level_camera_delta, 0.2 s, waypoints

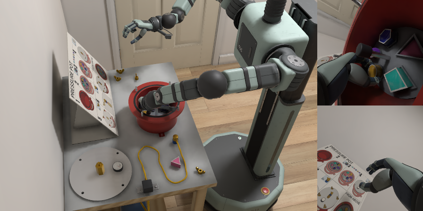R -129 844 1203, -69 57 -44, -57 -81 -16, 35, tips 13 15 105, 20 63 105, 5 63 106, -8 34 55. L -60 1064 960, -20 98 -6, 22 -1 -98, 32, tips 12 -16 104, 19 -61 105, 5 -60 105, -8 -36 47. Base. Camera 1101, 0 73 69, 100 0 0

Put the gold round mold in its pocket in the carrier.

R500500500500500500501t500500500i500500500r500500500 L500501500500500500504t500503500i500499500m500499500r500500500 B500500500
